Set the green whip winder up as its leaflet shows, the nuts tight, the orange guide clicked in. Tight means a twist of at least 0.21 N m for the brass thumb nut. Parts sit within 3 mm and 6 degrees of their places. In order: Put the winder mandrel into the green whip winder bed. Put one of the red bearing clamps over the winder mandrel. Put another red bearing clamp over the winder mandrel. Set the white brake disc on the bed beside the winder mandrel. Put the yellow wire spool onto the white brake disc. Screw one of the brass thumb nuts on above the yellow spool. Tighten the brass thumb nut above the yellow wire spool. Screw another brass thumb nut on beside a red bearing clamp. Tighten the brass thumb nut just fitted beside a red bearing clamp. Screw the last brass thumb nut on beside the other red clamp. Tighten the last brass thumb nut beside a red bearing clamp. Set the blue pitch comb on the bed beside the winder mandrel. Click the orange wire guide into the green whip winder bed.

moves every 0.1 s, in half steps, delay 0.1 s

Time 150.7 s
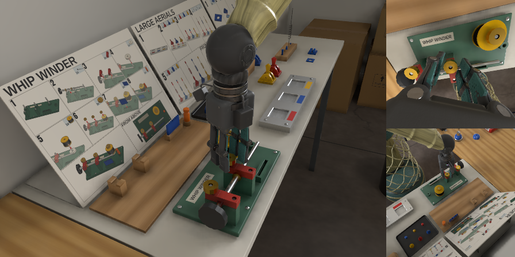C533 R514607389500600500570500571037e595481446

R500500500500390500500
R501500502500390500500
R500500500500390500500e501538537
R500500497500390500500
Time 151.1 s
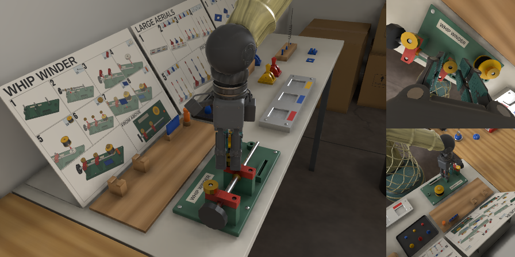C533 R514607389500600500496500600037e595490456

R500500497501390502500
R500500500500390500500
R500500503500390500500
R500500500500392500500
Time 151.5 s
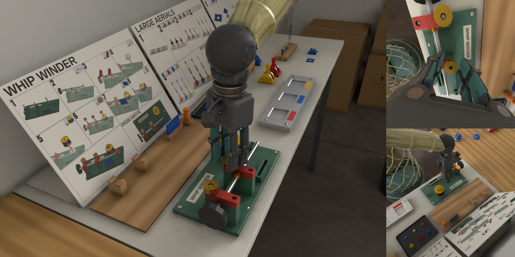C533 R514607389500600500424500565037e595498463

R502500499500394500500
R502500499500396500500
R502502499500396500500e500526516
R500500500500396500500
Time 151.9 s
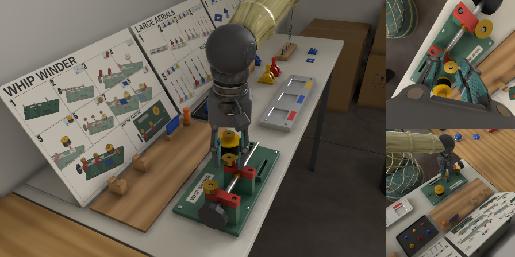C533 R515607389500600500400500493037e595505467

R500500500501396502500
R499500498501394502500
R500500500500394500500
R500500497500396500500
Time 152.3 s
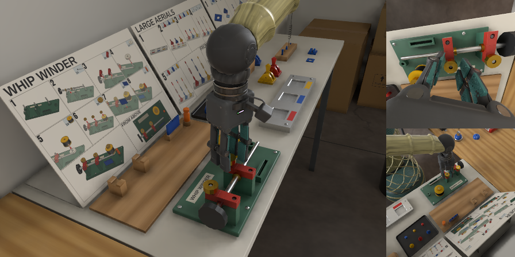C533 R515607389500600500434500424037e595511470

R500500500500396500500
R500500500500396500500
R500500500501394502500
R500498500501394502500
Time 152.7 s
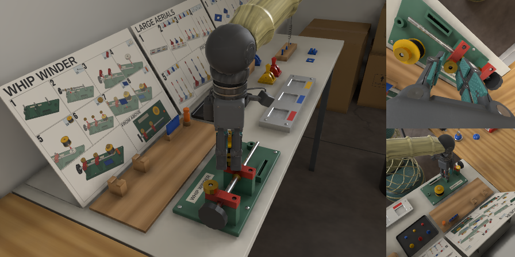C533 R514607389500600500507500400037e595516472

R502500499500396500500
R502502499500406500500
R500500500500442500500
hold
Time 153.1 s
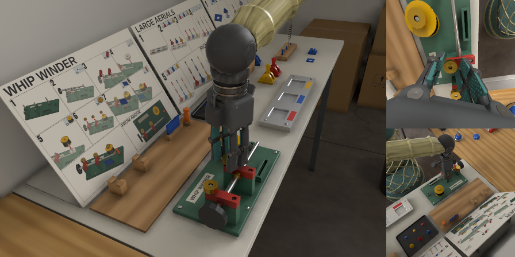C533 R515607389500600500565500424037e595519473

hold
hold
R500500500501500502463
hold
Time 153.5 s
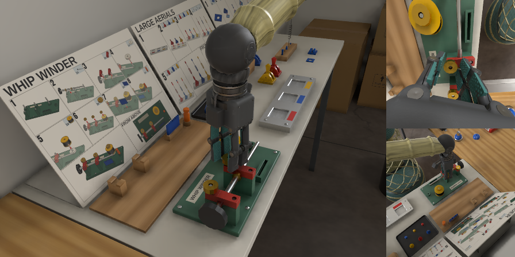C533 R515607389500600500565500424032e595519473

R500500497500500500500
hold
R499500498500510500500
R500500500500548500500
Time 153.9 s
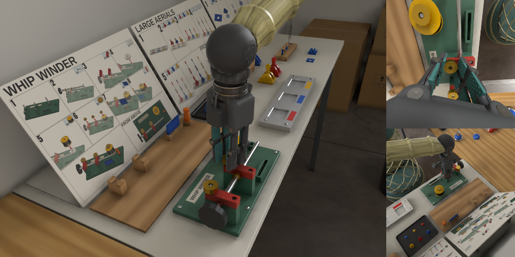C533 R515607389500600500563500423027e595519473

R500500500499586498500
R500500500499602498500
R499500498499604498500
R499500498499606498500
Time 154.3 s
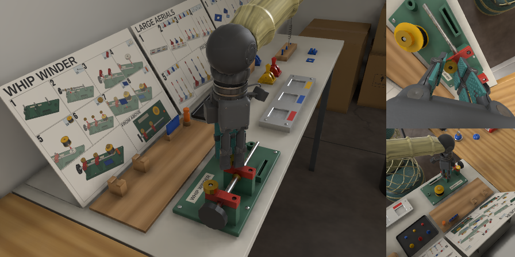C533 R515607389500600500500500400027e595515472

R500500500498606501500
R500500500498604501500
R500500500497606500500
R500500500497606500500
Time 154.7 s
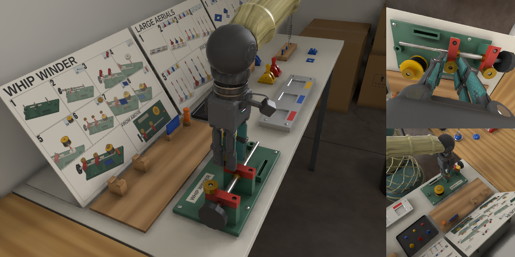C533 R515607389500600500429500430027e595511470

R500500500500606500500
R500500500500604500500
R500500500500604500500
R500500500499604498500e500466482
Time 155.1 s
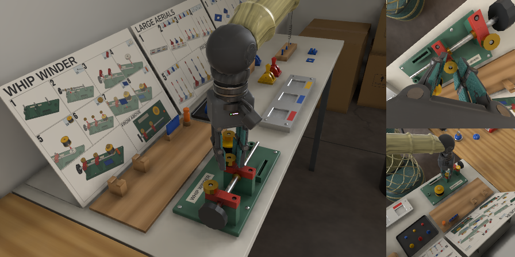C533 R514607389500600500400500500027e595505467

R500500500499606498500
R500500500500606500500
R500500500500608500500
R502500499499610498500
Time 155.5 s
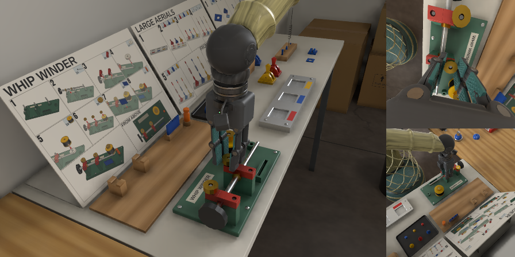C533 R514607389499600500430500571027e595497462

R502500499499610498500
R502500499499608498500
R502500499499610498500e501460465
R502500499499610498500
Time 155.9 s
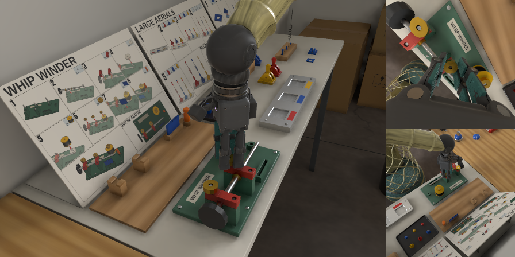C533 R514607389500600500504500600027e595489456

R502500499499610498500
R502502499499610498500
R502502499499610498500e500458449
R502502499499610498500
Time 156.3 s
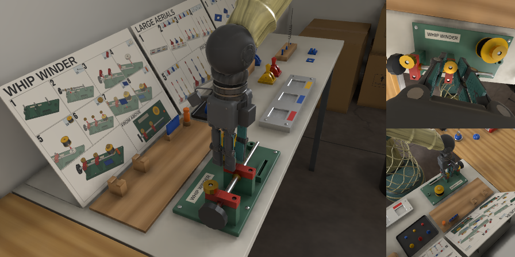C533 R514607389500600500576500565027e595481446

R500502497500610500500
R500502497500610500500
R500502497502610499500
R500502497502610499500e502462426
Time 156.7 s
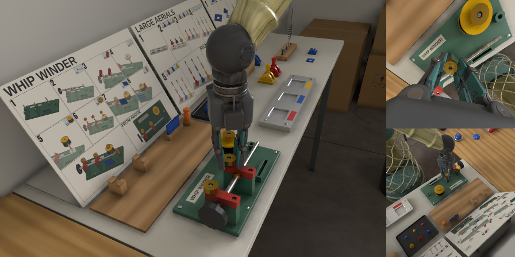C533 R514607389500600500599500489027e595473434

R500502497502610499500
R500502497502606499500
R499502498500598497500
R500502500499588498500e503478422
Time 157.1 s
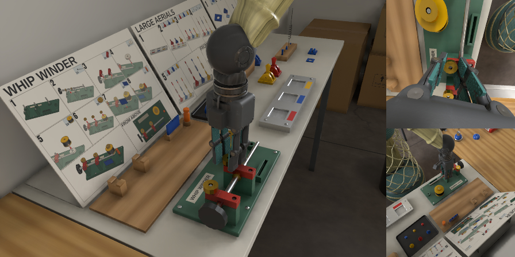C533 R514607389500600500562500422027e596466420

R500502500500554500500
hold
hold
hold
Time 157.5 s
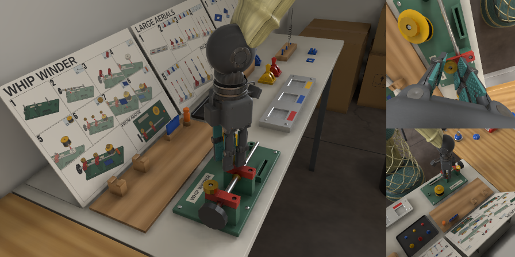C533 R514607389500600500542500409027e596464412

R499502498502500499510
hold
hold
hold
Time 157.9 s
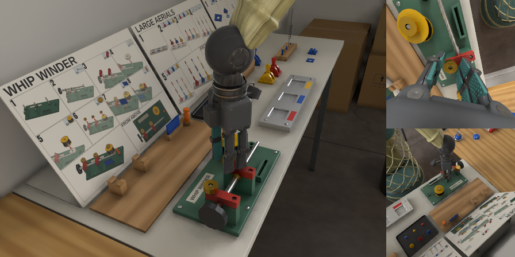C533 R514608389501600500541500409037e596465412

R501498502500474500500
R502500499500430500500
R500500500498400501500
R500500500498392501500e497524572
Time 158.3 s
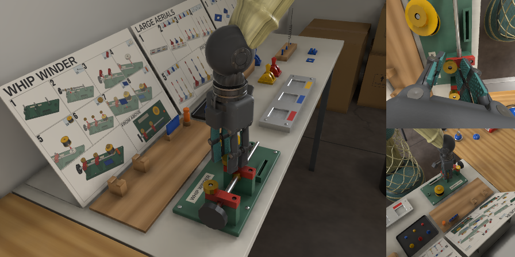C533 R514608389500600500576500435037e596467421

R500498500501390502500
R500500497501390502500
R500500500500390500500
R501500502500390500500
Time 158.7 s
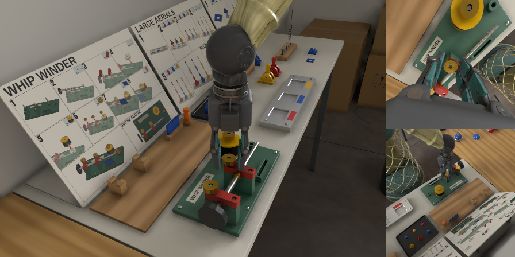C533 R515608389500600500599500512037e595474436

R500500500500392500500e499536559
R500500497500392500500
R499500498500390500500
R500500500498390501500
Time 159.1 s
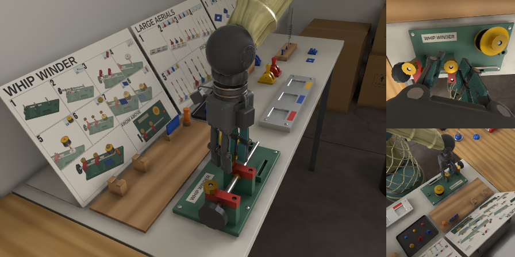C533 R514608389500600501560499580037e595483448

R501500502498390501500e501538544
R502500499501390502500
R500500497501390502500
R500500500500390500500
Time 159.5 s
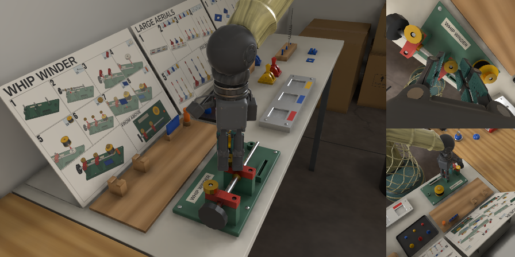C533 R515608389500600500482500598037e595491457

R500500503500390500500
R500500500500390500500
R500500497500392500500
R500500500501394502500
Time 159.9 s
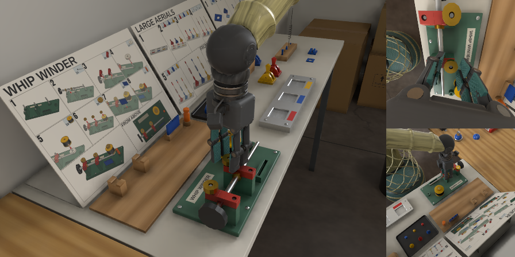C533 R515607389500600500416500554037e595500464

R500500500501394502500
R502500499500396500500
R499500498500396500500e499522511
R500502500500396500500
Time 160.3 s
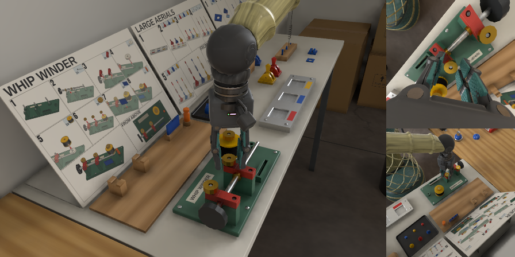C533 R514608389500600500402500479037e595506468

R502500499501396502500
R500500500501394502500
R500500500500396500500
R500500500500396500500
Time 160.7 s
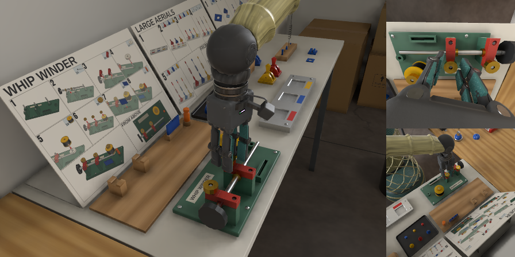C533 R515608389500600499445500416037e595512470

R500500500501396502500
R502500499501394502500
R500500500501394502500
R499500498500394500500
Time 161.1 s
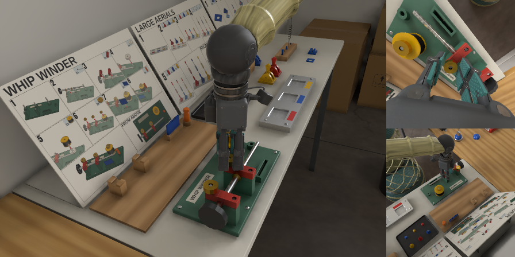C533 R515607389500600500521500402037e595516473

R499500498502400499500
R500500500501430502500
hold
R502500499500494500500
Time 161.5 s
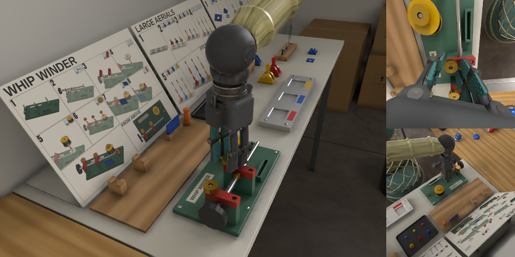C533 R515608389500600500565500424037e595519473

hold
hold
R500500500500502500463
hold
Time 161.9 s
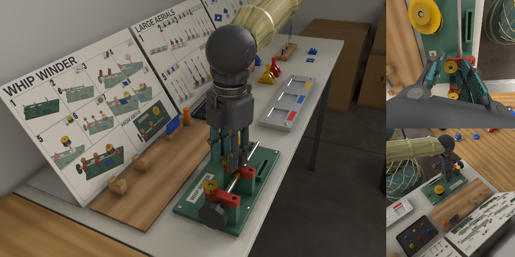C533 R514608389500600500565500424036e595519473

hold
hold
R502500499500502500500
R502500499500534500500
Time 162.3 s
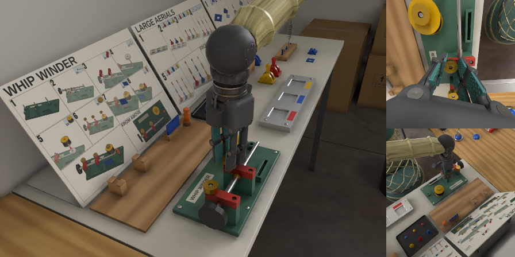C533 R514608389500600500565500424025e595519473

R502500499500576500500
R502500499500600500500
R502500499499606498500
R502500499499606498500
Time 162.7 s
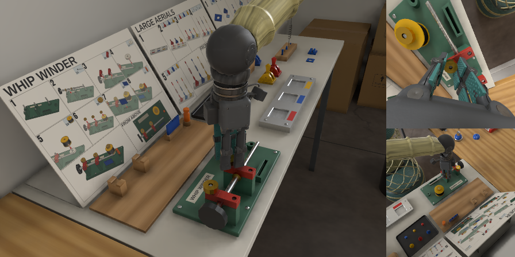C533 R514608389500600500504500400025e595515472

R502500499499604498500
R502500499499606498500
R502500499499606498500
R502500499497606500500
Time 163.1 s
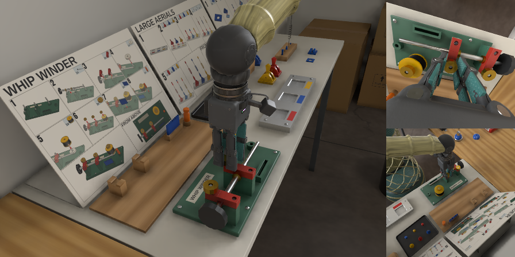C533 R514608389500600500433500426025e595510470

R502500499497606500500
R502500499499604498500
R502500499500606500500
R502500499500606500500
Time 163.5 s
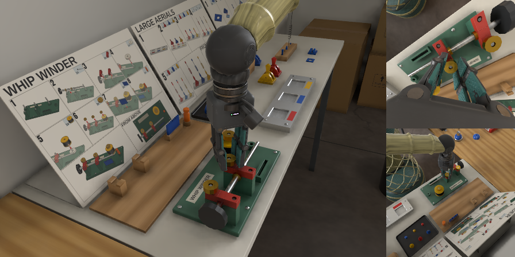C533 R514608389500600500400500495025e595505467

R502500499500606500500
R502500499499606498500
R502500499499606498500e500464476
R502500499500604500500
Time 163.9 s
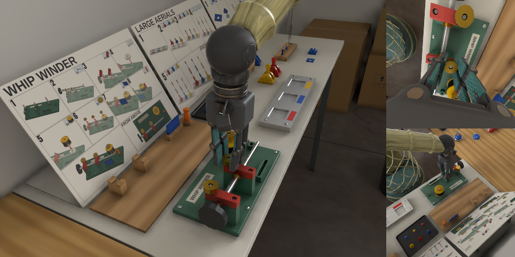C533 R514608389500600500426500567025e595498463

R502500499500606500500
R502500499499610498500
R502500499499612498500
R502500499499610498500
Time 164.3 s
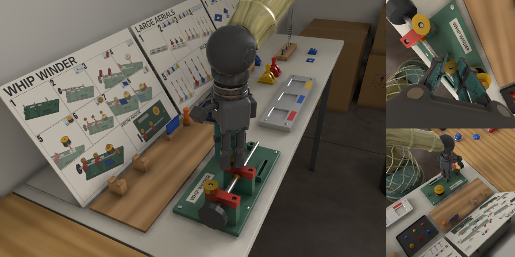C533 R514608389500600500498500600025e595491456

R502500499499610498500e500458457
R502500499499610498500
R502500499500610500500
R502502499500610500500
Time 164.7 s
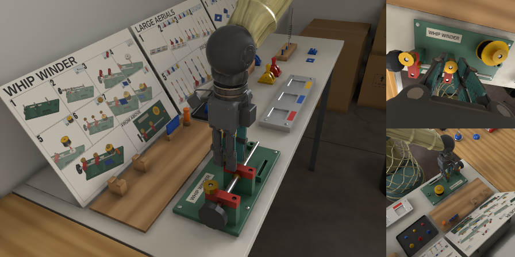C533 R514608389500600500571500570025e595482447

R502502499500612500500
R502502499499612498500e500458436
R502502499499610498500
R502502499502610499500
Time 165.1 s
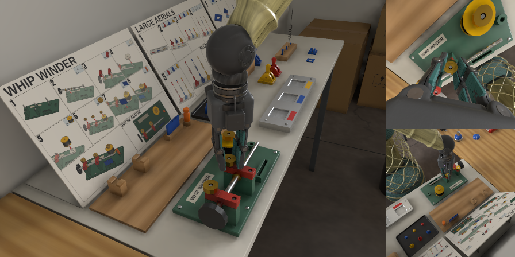C533 R514608389500600499600500495025e595473435

R502502499502610499500
R502502499500604497500
R502502499500568497500
R502502499500528500500
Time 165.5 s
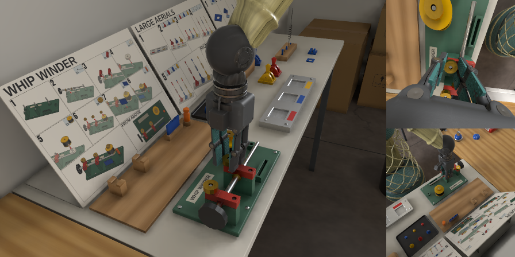C533 R514608389500600500576500435026e596468423

hold
hold
R502502499500504500511
hold
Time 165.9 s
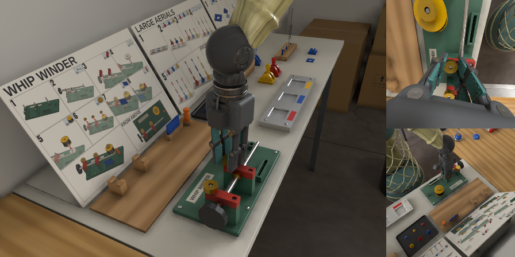C533 R514608389500600500574500433031e596467423

R500500500
hold
hold
hold
R500476500
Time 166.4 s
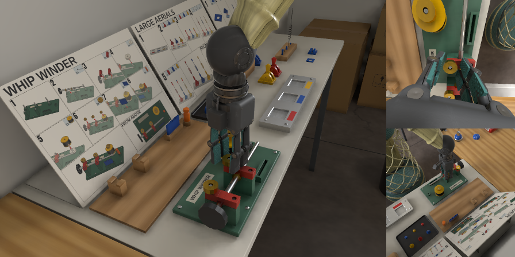C533 R514608389500600500573500432037e596467422

R497454505
R481454530500496500500
R464474559500492500500
R451494581502490499500
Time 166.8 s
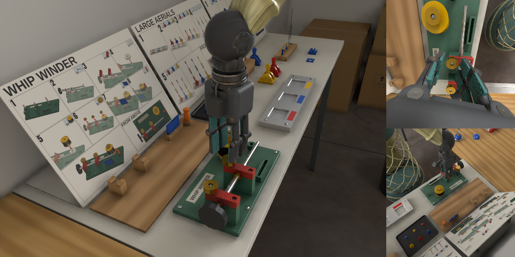C533 R512600393500600500574500433037e598466428

R446506587502488499500
R446506587500488500500
R446508587498488501500e489552563
R446508587501488502500e490560567
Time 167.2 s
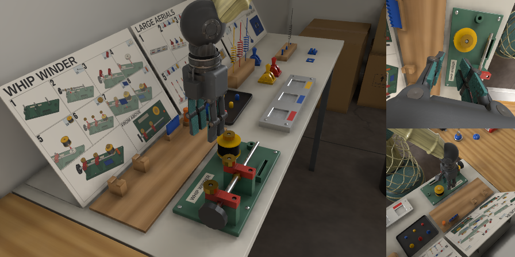C533 R501601412501600500580499440037e595476440

R448510589501488502500e489560557
R446508587501488502500
R446508587501488502500
R449510582501488502500
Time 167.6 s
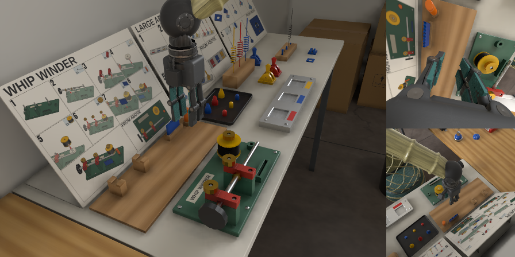C533 R489603431501600500585499447037e593489451

R454514572501490502500
R469518549501492502500
R483522526
R492514509
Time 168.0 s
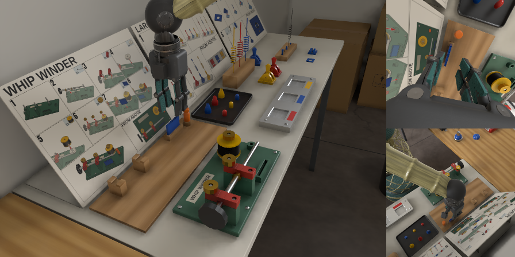C533 R481606444501600500589499453037e590499454

R498504501
hold
R502498499500500500500
hold
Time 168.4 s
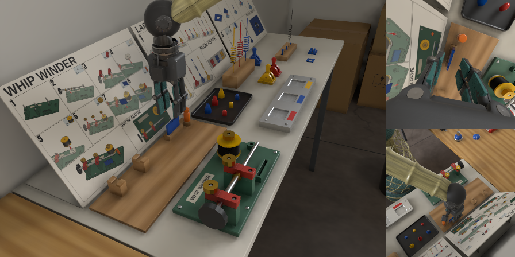C533 R481607445500600500589500453037e590499454

R499504498500500500493
R499518498
R500532500
R500542500
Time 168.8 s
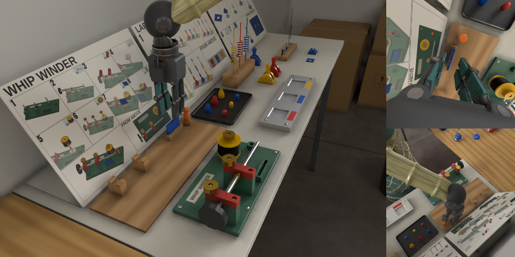C533 R480610445500600500589500454030e589502454

R500542500
R500536500
R500528500
R500514500
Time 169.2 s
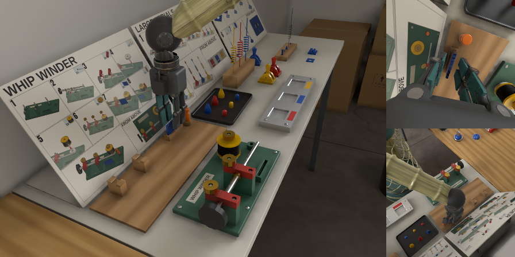C533 R480618445500600500589500454030e587507454

hold
hold
hold
R499500498500500500470
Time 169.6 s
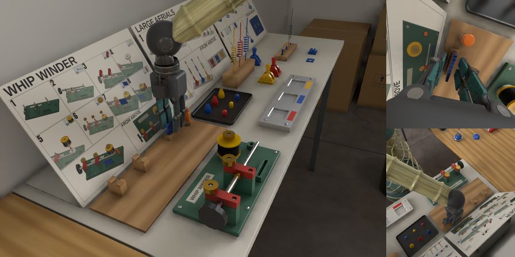C533 R480619445500600500589500454030e587507454

hold
R502500499
hold
hold
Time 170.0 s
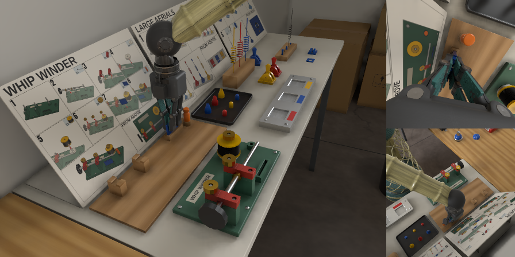C533 R480619445500600500589500454005e587507454

hold
R500472500
R502444499
R509418492
